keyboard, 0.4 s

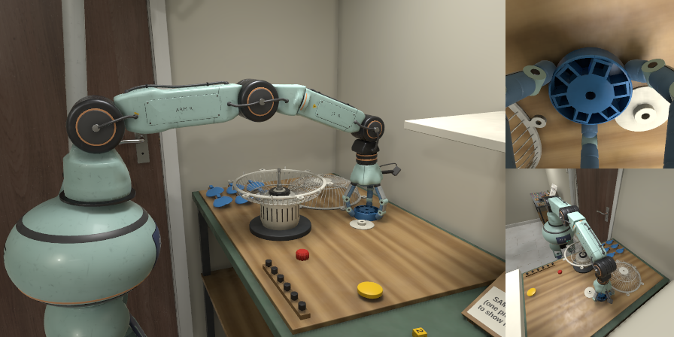R 323 464 1166, 4 100 1, -43 3 -90, 69, tips 0 -43 146, 38 22 147, -36 21 147. Base. Camera 494, -1 27 96, 100 3 0

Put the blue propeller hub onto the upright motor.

> r23 x17 thumb 0 12 -5 index -14 -9 -8 middle 14 -9 -8
